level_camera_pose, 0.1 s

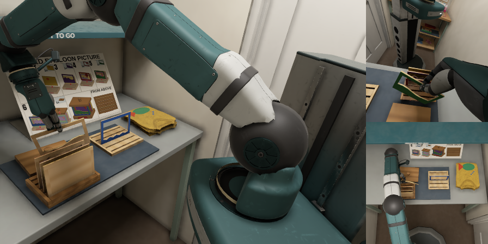R -298 353 582, 17 92 34, 53 21 -83, 0, tips 15 38 125, 16 53 126, 7 45 65. Base. Camera 534, 7 44 89, 99 -15 0
R425588395517592534553521417000t500500500i500500500m500500500 B500500500

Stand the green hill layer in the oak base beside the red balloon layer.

R424591391517595525567508426000t501508498i501493498
